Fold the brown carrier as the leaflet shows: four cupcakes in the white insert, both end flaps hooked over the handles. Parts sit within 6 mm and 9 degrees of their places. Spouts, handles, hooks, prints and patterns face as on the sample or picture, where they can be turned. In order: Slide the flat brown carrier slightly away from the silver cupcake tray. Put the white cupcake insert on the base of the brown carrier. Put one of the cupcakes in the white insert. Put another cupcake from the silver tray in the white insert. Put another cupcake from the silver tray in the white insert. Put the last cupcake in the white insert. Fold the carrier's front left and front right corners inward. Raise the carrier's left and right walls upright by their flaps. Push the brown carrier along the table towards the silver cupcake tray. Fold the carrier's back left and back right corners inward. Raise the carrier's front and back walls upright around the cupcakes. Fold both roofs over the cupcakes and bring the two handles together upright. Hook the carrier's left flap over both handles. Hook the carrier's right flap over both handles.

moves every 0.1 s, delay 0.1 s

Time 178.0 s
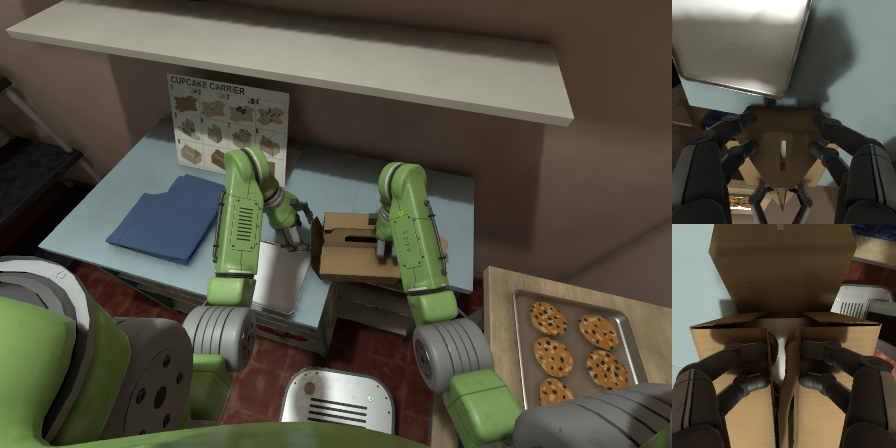C557 R530665342500600502495502400030t518476630i518523630m482523630r482477631e544619266 L476657345534594498505500600060t518538647i518462647m482462647r482538647e452617271 E508557

Rr500499500
R500501499
R500502499499500500500
R501502499
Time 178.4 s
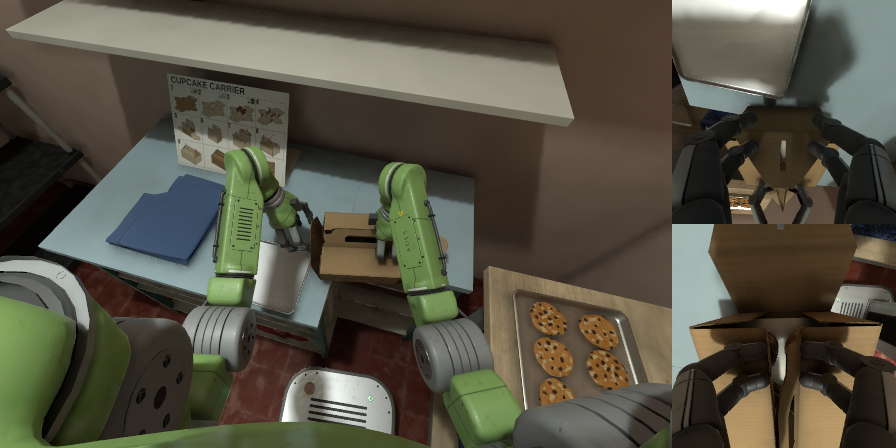C557 R530665342500600502495502400031t518476630i518524630m482524630r482476630e544619267 L476657345534594498505500600060t518538647i518462647m482462647r482538647e452617271 E508557

hold
Rt500500501
hold
Ri500500501
hold
R500500499499500500500
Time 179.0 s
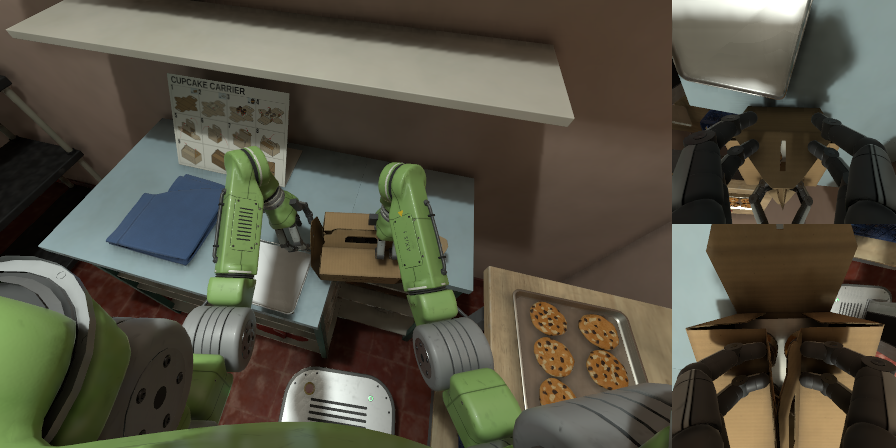C557 R531665342500600501495501400032t518476631i518524630m482524630r482476631e544619267 L476657345534594498505500600060t518538647i518462647m482462647r482538647e452617271 E508557

R500500499497500500500r500500501
R500500499496500500500
R500501498496500500500
R500500499497500500500
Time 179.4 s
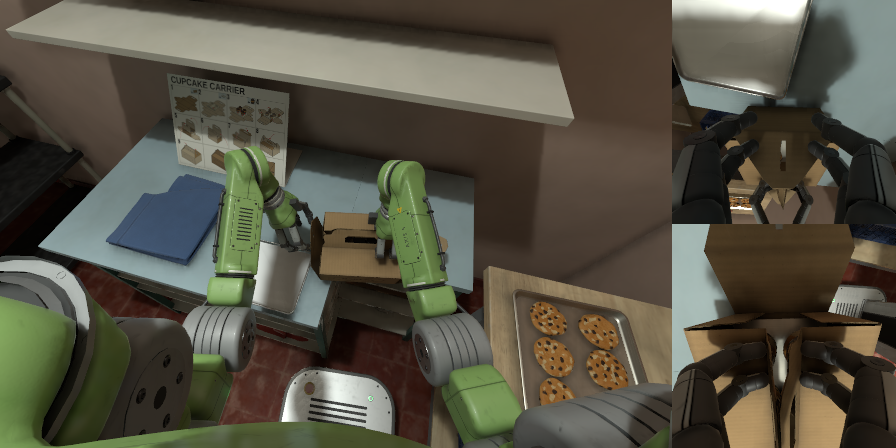C557 R530666342500600498495498400032t518476631i518524631m482524631r482476631e543618269 L476657345534594498505500600060t518538647i518462647m482462647r482538647e452617271 E508557

hold
Rt500500499i500500499
hold
hold
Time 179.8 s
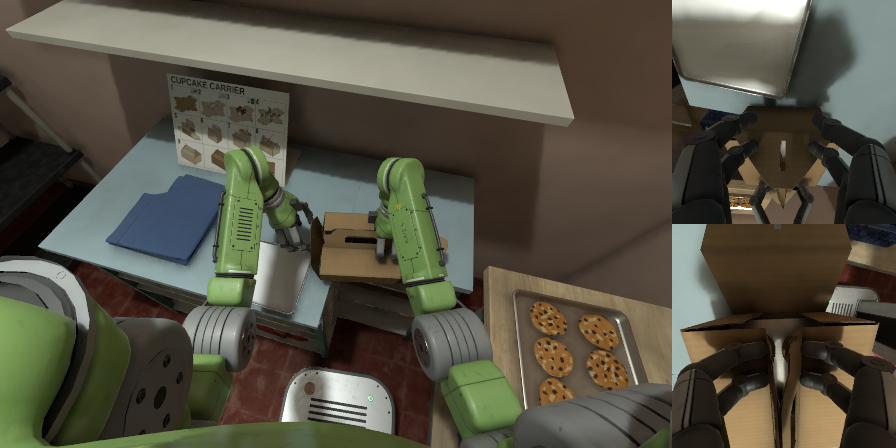C557 R530665342500600495495495400032t518476631i518524631m482524631r482476631e543617270 L476657345534594498505500600060t518538647i518462647m482462647r482538647e452617271 E508557

R501500499501500500500t500498500i500503500m500503500r500497500
R501500499503500500500m500504500r500496499
R501500499504500500500t500498500i500502500
R500500499505500500500
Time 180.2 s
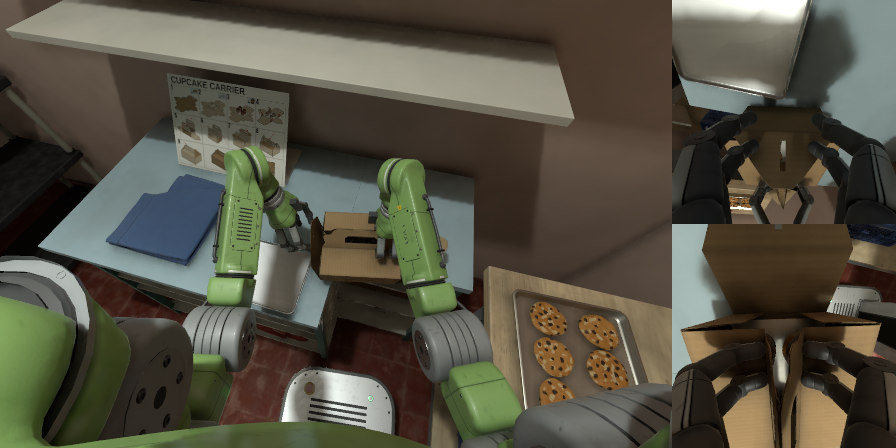C557 R531665342500600497495497400036t518474630i518526631m482526630r482474631e543618269 L476657345534594498505500600060t518538647i518462647m482462647r482538647e452617271 E508557

R500499499504500500500
Rm500501500r500501500
Rm500500501
Rm500499500
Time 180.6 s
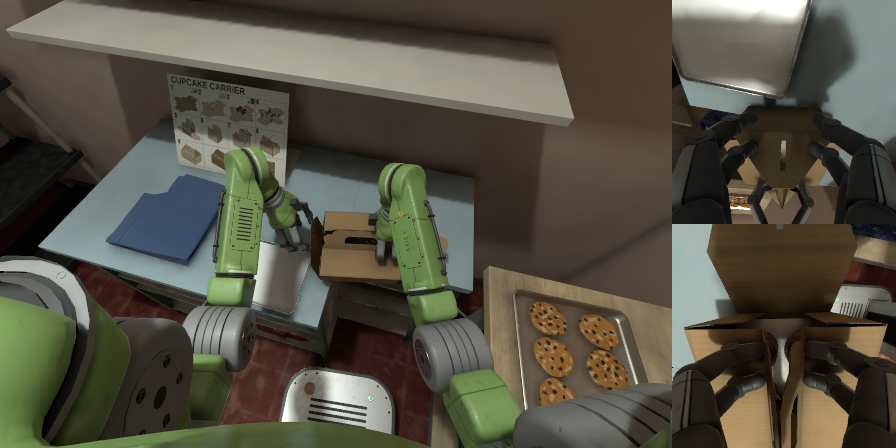C557 R530665342500600502495502400038t518473630i518527631m482528630r482472630e544619267 L476657345534594498505500600060t518538647i518462647m482462647r482538647e452617272 E508557

hold
R501501499m500495500r500505500
hold
Rm500499500r500501500
Rt500504499i500494498m500495498r500504498
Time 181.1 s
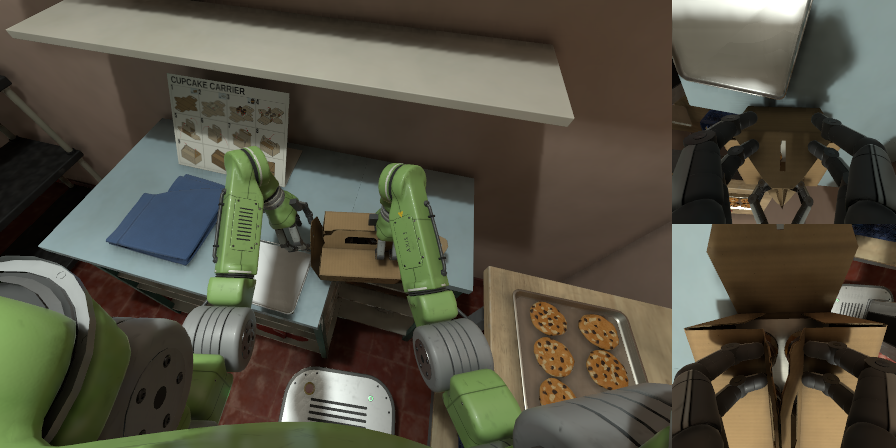C557 R531666342500600502495502400038t518473630i518527630m482525631r482475630e544620267 L476657345534594498505500600060t518538647i518462647m482462647r482538647e452617271 E508557

Rt500508497i500488495m500490495r500510496
Rt500510496i500484493m500485493r500514494
Ri500488495
Rt500506499i500490497m500490497r500511496
